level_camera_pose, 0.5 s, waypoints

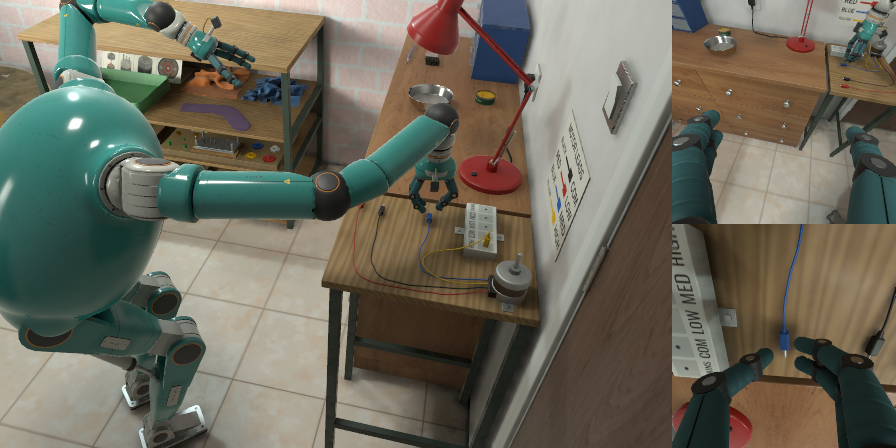R 247 748 978, 7 99 9, -99 6 12, 21, tips 0 -20 146, 12 19 147, -12 19 147. L -230 580 1315, 83 55 -7, -7 -3 -100, 126, tips 0 75 145, 12 -74 147, -12 -74 147. Base. Camera 797, 2 64 77, 100 -3 0
R562687494507599509401506512021t500500500i500500500m500500500 L442645579583555493493497400126t500500500i500500500m500500500 B500500500

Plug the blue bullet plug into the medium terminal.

R562695494507599510401506511021t500501500 L443645579
